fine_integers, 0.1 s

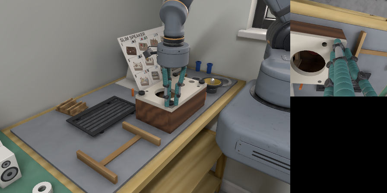R 386 -26 136, -1 0 -100, -80 60 1, 23. Base. Camera 20 584 524, 55 -70 -47, -79 -62 0
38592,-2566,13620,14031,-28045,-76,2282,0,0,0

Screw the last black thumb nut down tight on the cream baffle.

38617,-2539,13626,6950,-30523,64,3301,-1,1,0
